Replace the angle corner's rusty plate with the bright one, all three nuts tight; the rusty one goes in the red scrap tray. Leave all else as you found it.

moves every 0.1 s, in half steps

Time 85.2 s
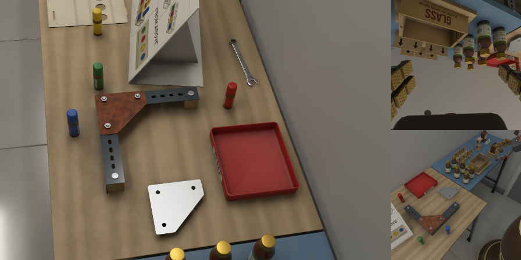C553 R511723301562561549435505576132e417599309

R498496501500500500460
R495496516500498500460
R491496540498496501460
R485496569497494502500
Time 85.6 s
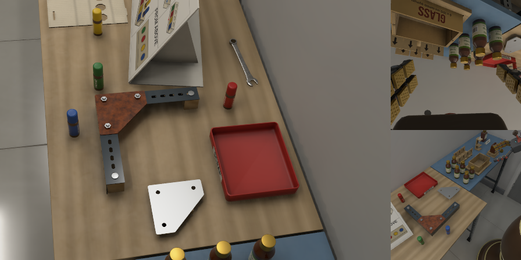C553 R510723306561561550434505575124e417598311

R481496590495490504460
R479496604496488505460
R478496605498490504460
R478496605498490504460
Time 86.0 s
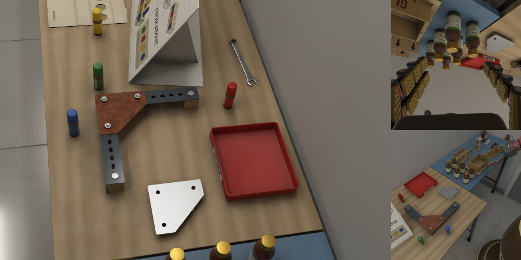C553 R506723328555565553428505569088e414594322

R476496604496488505460
R478494605497488502460
R478494605497488502460
R476496604498488504460
